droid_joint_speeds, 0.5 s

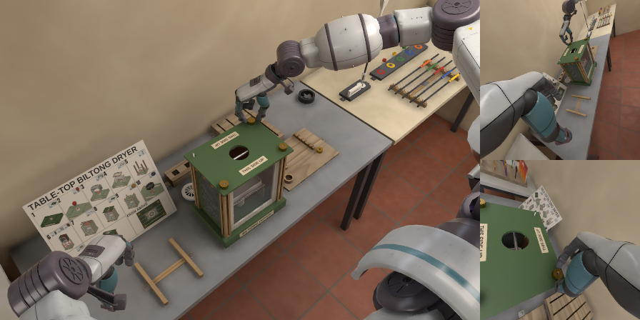R joints 107 41 -115 92 93 -35 6, 756 -116 299, -1 -1 -100, 71 71 -1, 15, tips 15 32 153, 29 79 155, 9 56 87. L joints 55 105 -50 114 122 -54 -41, 457 520 439, 0 0 -100, -70 71 0, 77, tips 21 -9 154, 30 -106 155, 6 -107 154. Torso joints 563. Base. Camera 11 572 1241, 50 -43 -75, -65 -76 0

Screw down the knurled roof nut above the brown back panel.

[0.00, 0.00, 0.00, 0.00, 0.00, 0.00, 0.00, 1.00, 0.004, 0.031, -0.002, 0.000, -0.031, -0.005, 0.000, 0.000, 0.000, 0.00, 0.00, 0.00, 0.00, 0.00, 0.00, 0.00, 0.36, 0.000, 0.000, 0.000, 0.000, 0.000, 0.000, 0.000, 0.000, 0.000, 0.000, 0.000, 0.000, 0.000]
